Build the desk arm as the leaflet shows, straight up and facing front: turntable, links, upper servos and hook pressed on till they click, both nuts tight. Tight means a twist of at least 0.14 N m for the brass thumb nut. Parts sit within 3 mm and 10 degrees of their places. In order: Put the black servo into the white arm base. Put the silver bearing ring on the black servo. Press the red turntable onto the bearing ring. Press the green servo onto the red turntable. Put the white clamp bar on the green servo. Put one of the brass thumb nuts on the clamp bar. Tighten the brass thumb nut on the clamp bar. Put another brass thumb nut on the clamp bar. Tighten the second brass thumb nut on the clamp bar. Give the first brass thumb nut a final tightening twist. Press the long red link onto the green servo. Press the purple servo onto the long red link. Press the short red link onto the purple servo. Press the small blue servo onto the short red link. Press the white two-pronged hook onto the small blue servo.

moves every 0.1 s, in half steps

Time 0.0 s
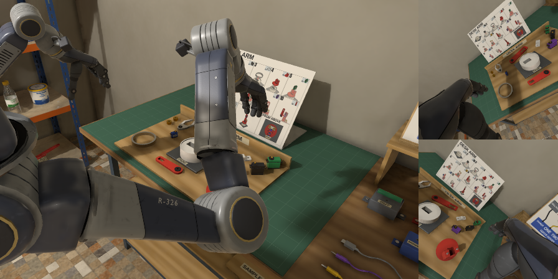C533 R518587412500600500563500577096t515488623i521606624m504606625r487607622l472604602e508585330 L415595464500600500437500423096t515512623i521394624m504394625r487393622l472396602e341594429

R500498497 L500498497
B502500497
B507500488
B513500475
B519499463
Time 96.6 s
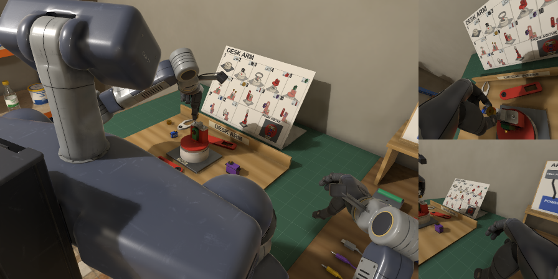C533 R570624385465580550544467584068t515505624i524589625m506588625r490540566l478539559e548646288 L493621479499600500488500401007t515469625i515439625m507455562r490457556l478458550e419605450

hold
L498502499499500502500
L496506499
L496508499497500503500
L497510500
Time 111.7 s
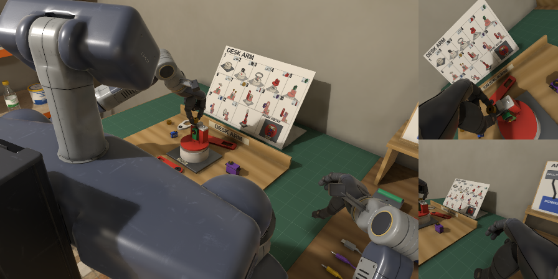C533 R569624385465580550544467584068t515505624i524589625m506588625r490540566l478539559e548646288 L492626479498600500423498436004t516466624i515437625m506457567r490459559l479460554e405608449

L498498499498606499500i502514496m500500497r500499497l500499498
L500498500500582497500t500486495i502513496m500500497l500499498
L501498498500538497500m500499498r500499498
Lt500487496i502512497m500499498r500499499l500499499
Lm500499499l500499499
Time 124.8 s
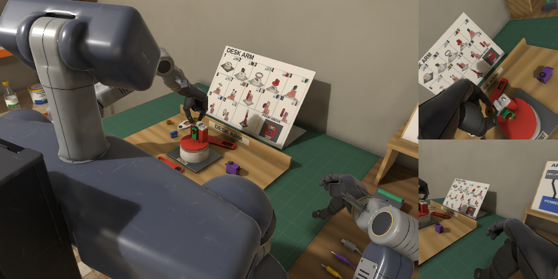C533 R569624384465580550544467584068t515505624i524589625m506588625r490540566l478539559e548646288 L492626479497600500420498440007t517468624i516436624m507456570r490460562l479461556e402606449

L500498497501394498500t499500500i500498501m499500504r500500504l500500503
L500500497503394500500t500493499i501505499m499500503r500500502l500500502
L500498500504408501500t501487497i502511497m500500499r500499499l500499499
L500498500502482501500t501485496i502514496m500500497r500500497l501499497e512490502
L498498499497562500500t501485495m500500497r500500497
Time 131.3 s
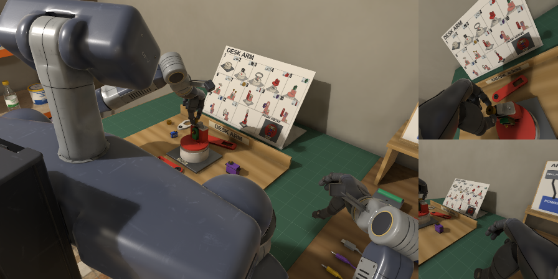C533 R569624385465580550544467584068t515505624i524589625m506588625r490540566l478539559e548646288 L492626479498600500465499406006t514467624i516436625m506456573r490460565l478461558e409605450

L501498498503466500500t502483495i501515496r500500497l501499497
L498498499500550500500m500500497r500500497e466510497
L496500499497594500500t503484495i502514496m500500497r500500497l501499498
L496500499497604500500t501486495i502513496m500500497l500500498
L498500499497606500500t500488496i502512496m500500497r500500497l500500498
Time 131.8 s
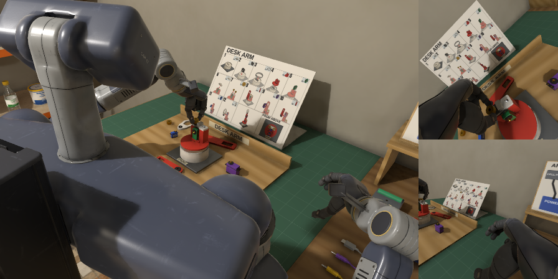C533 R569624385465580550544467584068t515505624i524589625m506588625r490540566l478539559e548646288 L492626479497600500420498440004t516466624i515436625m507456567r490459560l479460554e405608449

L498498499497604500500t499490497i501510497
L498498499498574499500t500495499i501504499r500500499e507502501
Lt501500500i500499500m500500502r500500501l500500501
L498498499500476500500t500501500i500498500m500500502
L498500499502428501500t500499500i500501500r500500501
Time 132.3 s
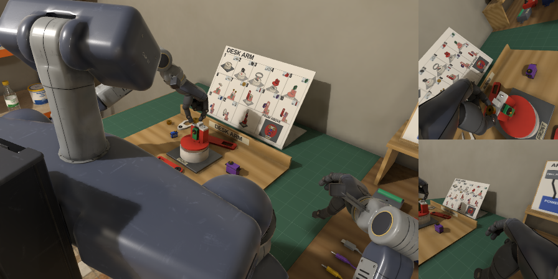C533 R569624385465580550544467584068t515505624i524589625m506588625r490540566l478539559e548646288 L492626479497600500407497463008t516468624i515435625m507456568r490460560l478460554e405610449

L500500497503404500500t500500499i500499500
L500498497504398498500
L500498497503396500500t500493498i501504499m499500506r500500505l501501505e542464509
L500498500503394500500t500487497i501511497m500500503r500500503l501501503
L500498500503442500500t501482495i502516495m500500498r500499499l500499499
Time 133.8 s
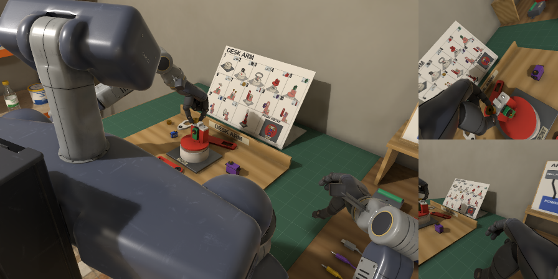C533 R569624385465580550544467584068t515505624i524589625m506588625r490540566l478539559e548646288 L492626479497600500412498452008t516468624i515434625m507456567r491459559l479460554e403609449

L498500499503398500500t500498499i500501500
L498498499503396500500t499496499m500500507r499501507l500501506
L501498498503396500500t500490497i501507499m500500505r499500504l500501504e560464509
L500498500503420500500t501484495i502513496m500499500r500499500l501500500
L498498499502500501500t503484495i502514496m500500497r500500497
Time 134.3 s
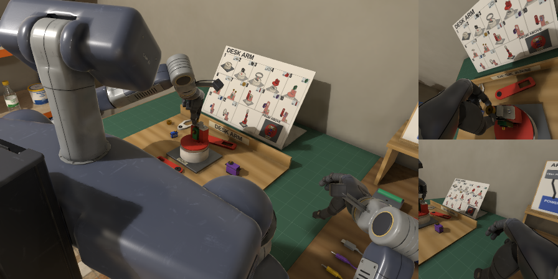C533 R570624384465580550544467584068t515505624i524589625m506588625r490540566l478539559e549646288 L493626479498600500474499404005t514466624i516436624m507456570r490459562l479460556e413602451

L496498499499572502500m500500497r500500497e454518495
L494498500498600499500m500500497r500500497l500500498
L497498500498604499500t501485495m500500497l500500498
L498498499497606500500m500500497r500499497l500499498e488522495
L501498498498596499500
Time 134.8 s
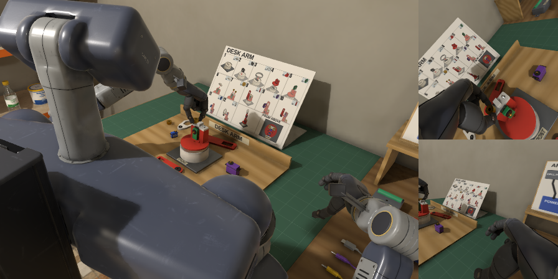C533 R569624385465580550544467584068t515505624i524589625m506588625r490540566l478539559e548646288 L492626479497600500407497464004t517465624i515436625m507456565r490459558l479460553e403608449

L500498500500556497500t499486495m500499498r500499498l500499498
hold
hold
L500500497500500500500t500487495i502512496m500500499l500499499
L498500499t500494498i501506498
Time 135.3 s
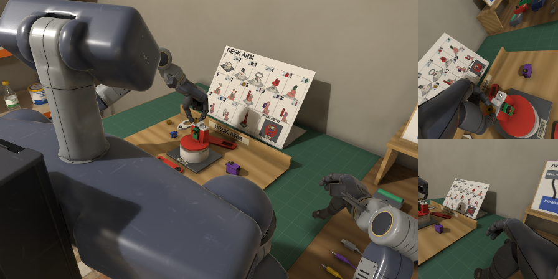C533 R569624384465580550544467584068t515505624i524589625m506588625r490540566l478539559e548646288 L492626479498600500402498479005t516465624i515436625m507455563r490458557l478458551e405610449

L498500499500494500500t501500500i500499500m500500501l500500501
L498500499502458501500t500501500i500498500m500500501l500501501
L497500497502420501500i500499500e484484500
L498498496503402500500
L498498499503396500500t499500500i500499500m499501509r500501507l501502506
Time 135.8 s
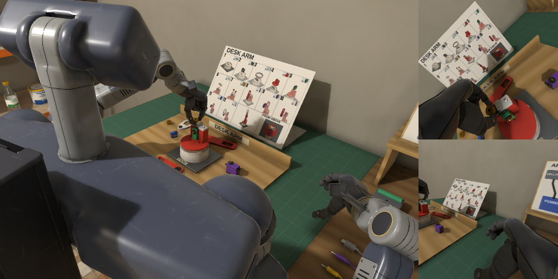C533 R569624384465580550544467584068t515505624i524589625m506588625r490540566l478539559e548646288 L492626479497600500432498427008t516468624i515434625m507455564r490458557l478459552e403606449

L500498500503396500500t500493498i500505499r500501508e548466509
L500498500503402500500t501487496i502511497m500500504r500500504l501500503
L500498500503466500500t502484495i502514496m500500497r500500497l501499498
L498498499500550500500m500500497r500500497e466508497
L496498499497594500500m500500497r500500497l500500498
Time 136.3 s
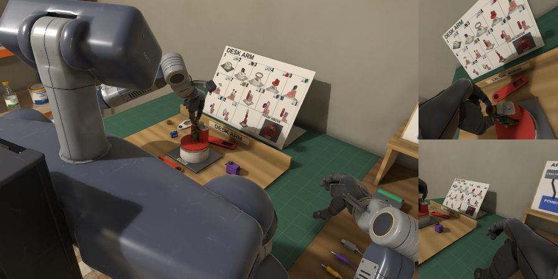C533 R570624384465579550544467584068t515505624i524589625m506588625r490540566l478539559e548646288 L492626479498600500449499414004t515465623i516436624m506457569r490459561l479460555e408602450

L496498499497604500500m500500497r500500497l500500498
L498498499497604500500m500500497l500500498
L500498500498604499500t501487496i502511497e500518497
L500498500500574497500t500494498i500505499m500499500
Lt500501500i500499500m500500502r500500501l500500501
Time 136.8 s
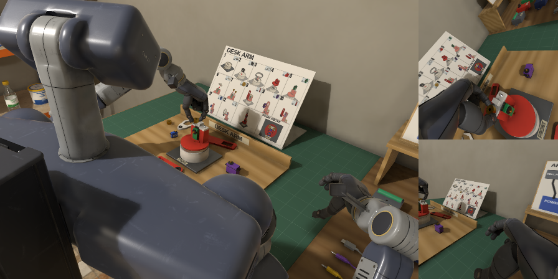C533 R570624385465580550544467584068t515505624i524589625m506588625r490540566l478539559e548646288 L492626479498600500402498479005t516466624i516436624m506456566r491459558l479460553e404608449

L498500496500476500500
L497500497502430501500t500499500i501501500
L498500499503404500500i500501500e509496502
L500498497503394500500t500501501i499496501m500500503r500500503l500501503
L501498498503392500500t501494499i500503500m500500506r499500506l500501505
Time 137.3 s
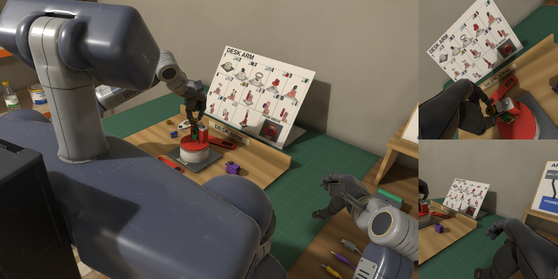C533 R569624384465580550544467584068t515505624i524589625m506588625r490540566l478539559e548646288 L492626479498600499443498418009t515468625i515433625m506457569r491460561l478461555e405607450

L500498500504394501500t501488496i501510497m500500502r499500503l500500502
L500498500503448500500t502483494i502516495m500500497r500499498l501499498
L498498499500534500500i502513496m500500497r500500497
L496498499499588502500t503484495i502513496m500500497r500500497
L496498499500604500500m500500497r500500497l500499498e454522492
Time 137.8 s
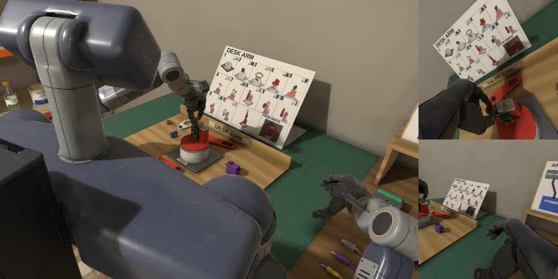C533 R569624385465580550544467584068t515505624i524589625m506588625r490540566l478539559e548646288 L492626479497600500436498423004t516465624i516436624m507457568r490459560l479460555e408607450

L497498500498604499500t501485495
L500498500497604500500m500500497r500499497l500499498
L500498500498582499500t500493498i501507498m500500499r500500499l500500499
L500498497500540497500t499500500i501500500m500500502r500500501l500501501
L498498496500486500500t500501500i500498500m500500502l500500501
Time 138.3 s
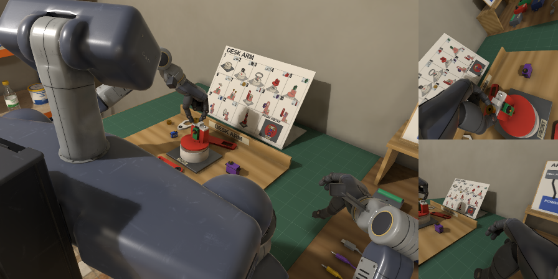C533 R570624385465580550544467584068t515505624i524589625m506588625r490540566l478539559e548646288 L493626479498600500403498477006t516466624i516435625m507457566r490459558l478460553e405611449

L497500497502434501500l500500501e484488500
L498500499503404500500i499501500r500500501
L498498499503396500500i500501500
L500498500503396500500t500495499m500500507r500501507l501502506
L500498500503396500500t501489497i501507498m500500505r500500504l501501504e563464509
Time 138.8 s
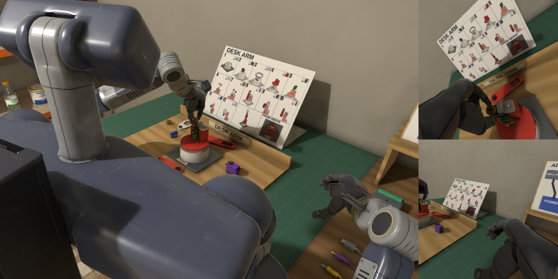C533 R569624384465580550544467584068t515505624i524589625m506588625r490540566l478539559e548646288 L492626479498600499458499409006t515466624i516434625m507457570r490460563l479461557e408606450

L501498498503434500500t501483494i501513496m500499500r500499499l501500500
L498498499502518501500m500500497r500500497
L497498500499582502500t503485495i501513496m500500497r500500497
L496498502497602500500m500500497r500500497l500500498e447526492
L497498500498604499500m500500497l500500498
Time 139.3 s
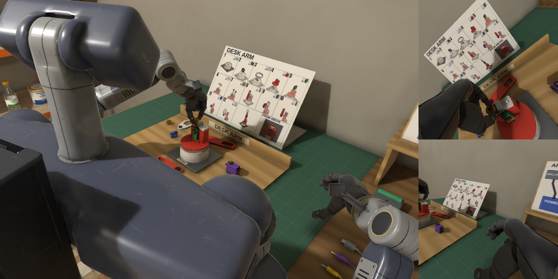C533 R569624385465580550544467584068t515505624i524589625m506588625r490540566l478539559e548646288 L492626479497600500425498434004t516464624i515435624m507456567r490459559l479460554e405607450

L498498499498604499500m500500497r500499497l500499498
L500498500498588499500t500491497i501508498m500500499r500500499l500500499
L498500499500548500500t500499500i500501500m500500501r500500501l500500501
L500500497501500498500t500501500i500499500m500500502
L498500499501448498500i500499500e487492500
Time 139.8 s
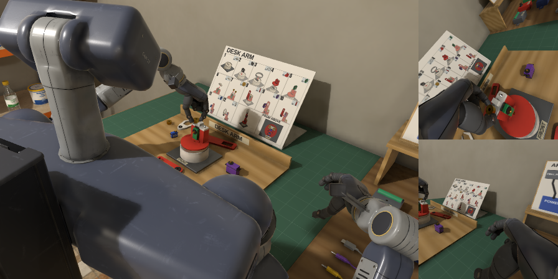C533 R570624385465580550544467584068t515505624i524589625m506588625r490540566l478539559e548646288 L492626479498600500405498470006t516467624i515434624m507457567r491459559l478460554e405610449

L498500499502412501500t500499500i500501500
L498498499503398500500i500501500
L500498497503396500500i501500500m499500507r500501507l500501505
L500498497503396500500t501491498i501506499m499500505r500501505l500501504e558462509
L500498500503414500500t501486495i502512497m500499500r499499500l501500500
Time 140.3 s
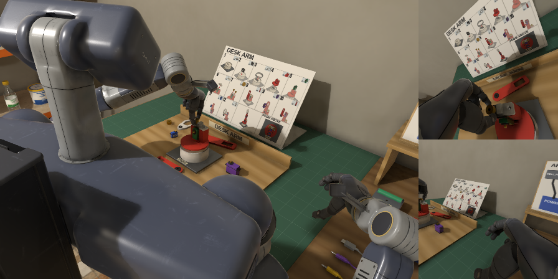C533 R570624384465580550544467584068t515505624i524589625m506588625r490540566l478539559e548646288 L493626479498600500469499405005t515466624i516435625m506457572r491460564l478461558e410603450

L500498500502492501500t502485494i502514496m500500497r500500497
L497498500499568502500t503484494i502514496m500500497r500500497e454518495
L494498500497598500500t503484495m500500497r500500497l500499498
L496498499498604499500m500500497l500500498
L498498499498606499500t500485495m500500497r500499497l500499498e484524494
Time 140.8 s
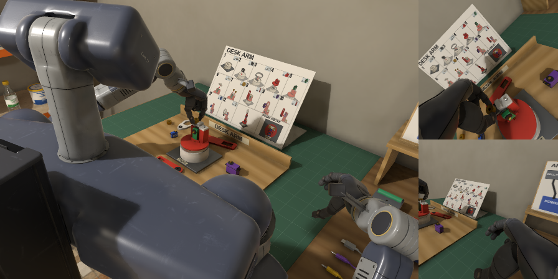C533 R569624385465580550544467584068t515505624i524589625m506588625r490540566l478539559e548646288 L492626479497600500416498445004t516464624i516435625m506456566r490459559l479460554e404608449

L500498500498598499500t500489496i501510497
L500498500498560499500t500496499i500504499m500500501r500500501l500500501
L500500497500514500500t500501500i500499500
L497500497503462500500t500501500i500498500
L497500497503420500500t500499500i501500500e484486500
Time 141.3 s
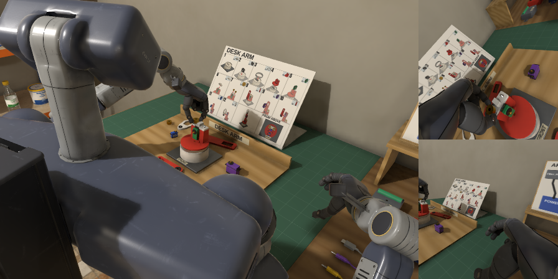C533 R570624385465580550544467584068t515505624i524589625m506588625r490540566l478539559e548646288 L492626479498600500409498458007t516467624i516434625m506456567r490459560l478460554e404609449

L500498497503400500500
L500498500503396500500t499499500i499498501m500500508r500501506l501501505
L500498500503396500500t500493498i500504499m500500506r500500505l501501504e548466509
L498498499503402500500t501486496i501511497m500500501r500499501l500500501
L498498499503466500500t502484494i502515495m500500497r500500497l500500497
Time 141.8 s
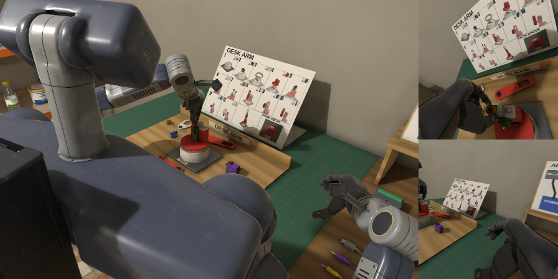C533 R570624384465580550544467584068t515505624i524589625m506588625r490540566l478539559e548646288 L493626479498600500475500403004t514465624i516435625m506457571r490459563l479460557e412602451

L500498500499550502500i501513496m500500497r500500497e466512497
L497498500497594503500t503484494i501513496m500500497r499500497l501499498
L497498500497604500500t502484495m500500497r499500497l501499498
L498498499498604499500t501485495m500500497l500499498e472528492
L498498499498602499500t500485495m500500497r500499497l500500498
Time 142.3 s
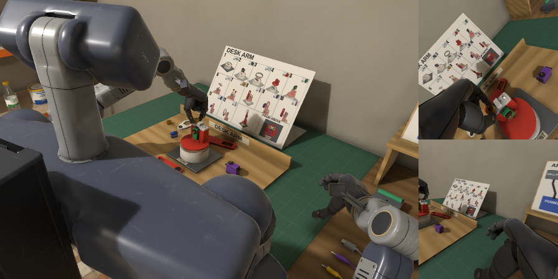C533 R569624385465580550544467584068t515505624i524589625m506588625r490540566l478539559e548646288 L492626479497600500410498457004t516465624i515436624m507457566r490460559l479459553e403607449

L498498499498574499500
L498498499500532497500m500499498r500499498l500499498
hold
hold
Lt500490497i502509498r500499500
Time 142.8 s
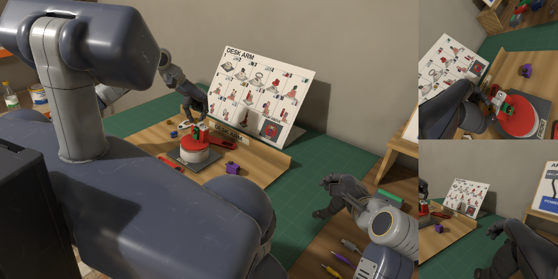C533 R570624384465580550544467584068t515505624i524589625m506588625r490540566l478539559e548646288 L492626479498600500402499480004t516465624i515435624m507456564r490458557l478459551e404609449

L498500499500494500500t500498499i500502499r500500501
L498500499502458501500t500501500i500499500l500500501
L498500499502418501500
L500500497503400500500e513492503
L500500497503394500500t500499500i500499501m500501510r500501509l501502508
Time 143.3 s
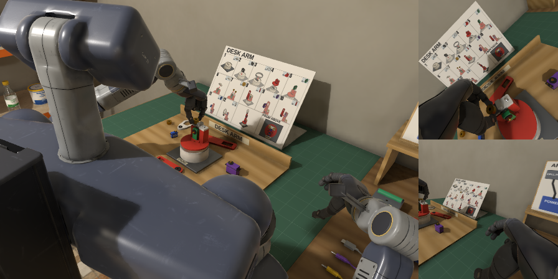C533 R569624384465580550544467584068t515505624i524589625m506588625r490540566l478539559e548646288 L492626479498600500432498427008t515467624i515434625m507456564r490459558l478459552e404608449

L501498498503392500500t501492498i501505499m500501509r500501507l501502506
L500496500503402500500t502486496i502512497m500500504r500500502l501501502
L500498500502474501500t502484495i502515496m500500497r500500497
L498498499499558502500t503484494r500500497l501500498e461514496
L496498499497596500500t503483494m500500497r500500497l501499498
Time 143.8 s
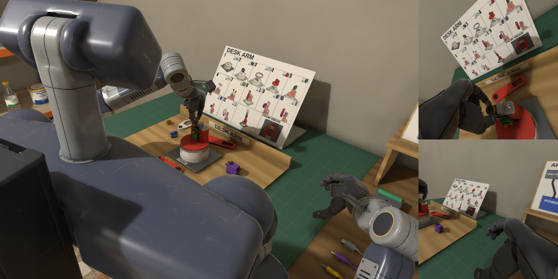C533 R570624384465579550544467584068t515505624i524589625m506588625r490540566l478539559e548646288 L492626479497600500447498415004t515465624i515436625m507457568r490460561l479460556e410606450

L496500499498604499500t502485495i502512496m500500497l500499498
L497500500498604499500m500500497r500500497l500500498
L500498500498602499500t500488496i501511497l500500498e501512498
L501498498500570500500t500495499i500504499m500500501r500499500l501500500
Lt500501500i500499500r500500502l500500501
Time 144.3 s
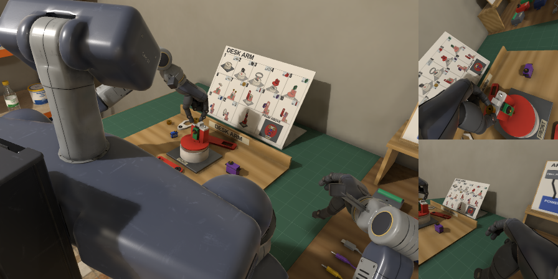C533 R570624385465580550544467584068t515505624i524589625m506588625r490540566l478539559e548646288 L493626479498600501402498479005t516466624i515435625m507457566r490459559l479460553e405611449

L497500497500470500500t500501500i500498500
L497500497500420500500t500499499i501500500r500500501l500500501
L498500499503398500500t500499499i500499500e497480503
L500498497504396501500t500501500i500498500m499500506r500500505l500501505
L500498497503396500500t501494499i500505499l500501504
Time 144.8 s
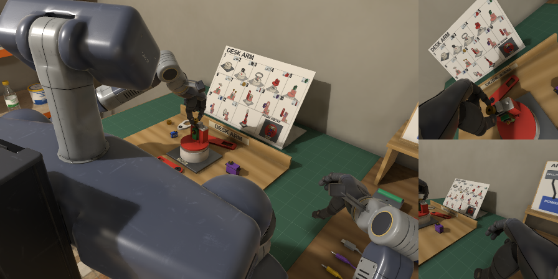C533 R569624384465580550544467584068t515505624i524589625m506588625r490540566l478539559e548646288 L492626479498600499445498416008t515468624i515433625m506457570r490460563l479461557e406607450

L500498500503398500500t501487496i501512497m500499502r500500501l500500501e562466508
L500498500503458500500t502483495i502516496m500500497r500500497l501499497
L500498500502542501500i502513496
L494498500499590502500i502513496m500500497r500500497l501499498
L494498500497604500500m500500497r499500497l500500498e454524492
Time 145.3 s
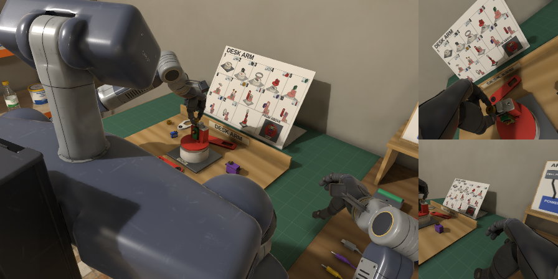C533 R569624384465580550544467584068t515505624i524589625m506588625r490540566l478539559e548646288 L492626479497600500435498424004t516465624i516436624m506457568r491459561l479460555e407606450

L497500500498604499500m500500497l500500498
L500498500498604499500t500486495i502512496
L501498498498578499500t500493498i501506499
L500498497501536498500t500501500i500499500m500500502r501500501l500500501
L500498497501482498500t500501500i500498500
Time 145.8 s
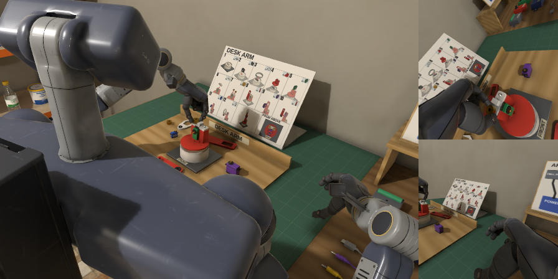C533 R570624385465580550544467584068t515505624i524589625m506588625r490540566l478539559e548646288 L492626479498600501403498477006t516467624i515435625m506457566r490460559l478460554e405610449

L497500497500432500500t500501500r500500501e484488500
L497500497502406501500t500499500i500501500
L498498499503398500500i500501500
L500498500503396500500t500495499i500502500m500500506r500500506l501501505
L500498500503394500500t500489497i501508498m500500504r500500503l501501503e563464509
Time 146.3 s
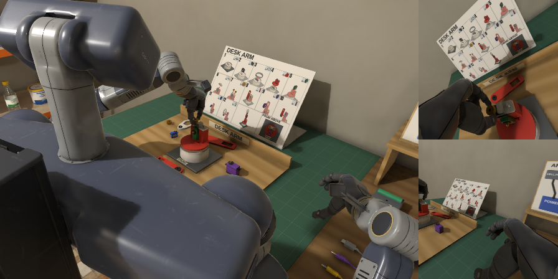C533 R569624384465580550544467584068t515505624i524589625m506588625r490540566l478539559e548646288 L492626479498600499458499409006t515467624i516435625m506457571r490460563l479461557e407605450

L501498498503434500500t501483494i502514496m500499499r500499499l500500499
L498498499502520501500m500500497r500500497l500500497
L497500500499582502500t504484495i502514496m500500497r500500497
L496500499497602500500t503485495m500500497r500500497l501499498e447526492
L497498500497604500500m500500497l501499498
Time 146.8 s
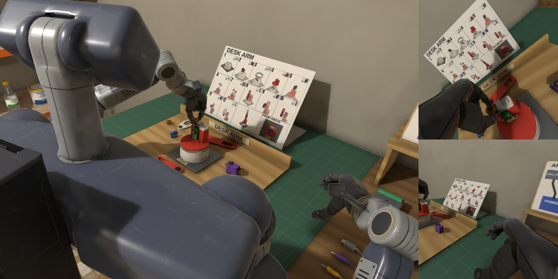C533 R569624385465580550544467584068t515505624i524589625m506588625r490540566l478539559e548646288 L492626479497600500425498434004t516465624i516436625m507457567r490460559l479460554e405606450

L500500500498604499500m500500497r500499497l500499498
L501498498498588499500t500491497i501508497m500500499r500500499
L500498497500548500500t500498500i500501500m500500501r500500501l500501501
L498500499501498498500t500501500i500498500m500500502l500500501
L497500497501446498500t500501500i500498500l500500501e483492499
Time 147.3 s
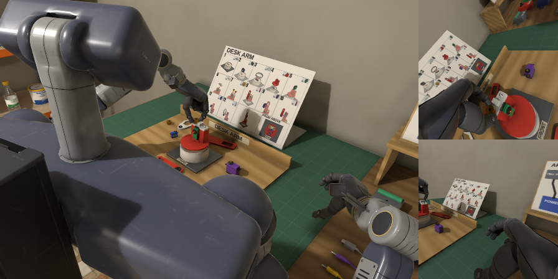C533 R570624385465580550544467584068t515505624i524589625m506588625r490540566l478539559e548646288 L492626479498600500405498469007t516467624i516434625m507457566r490459559l479460554e404610449

L497500497502412501500t500499499i500499500
L498500499503400500500i500501500
L501500498503396500500t499501500m500500508r500500507l500501506
L500498500503396500500i499503501e558464509
L500496500504416501500t499502501
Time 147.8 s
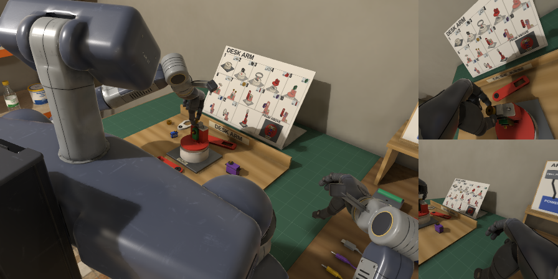C533 R570624384465580550544467584068t515505624i524589625m506588625r490540566l478539559e548646288 L493626479498600500469499405008t515469624i515435626m507457574r490460565l478461559e409603450

L498498499502492501500i499501500
L497498497499568502500t501493498i501505498m500500499r500500499l501500499e454516495
L494498500497598500500t501499500i500502500m499500500r499500500l501500500
L494498500498604499500t500499500
L497498500498606499500r500500501
